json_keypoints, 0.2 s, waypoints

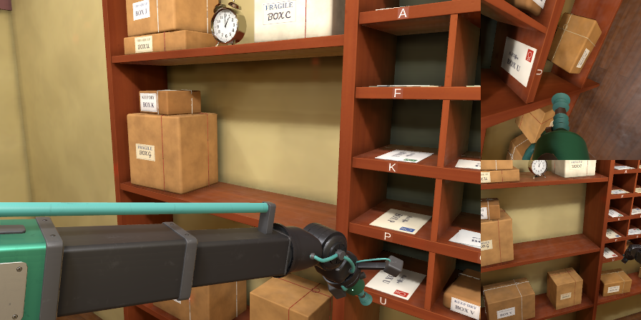R 822 415 900, 58 32 -75, -10 -88 -46, 40. Camera 512 -252 1314, 9 98 -19, 100 -10 -1
{"arm": {"points": [751.5, 376.4, 989.9, 824.9, 441.2, 914.3, 818.6, 388.3, 886.7]}}

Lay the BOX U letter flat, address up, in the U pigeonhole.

{"done": true}
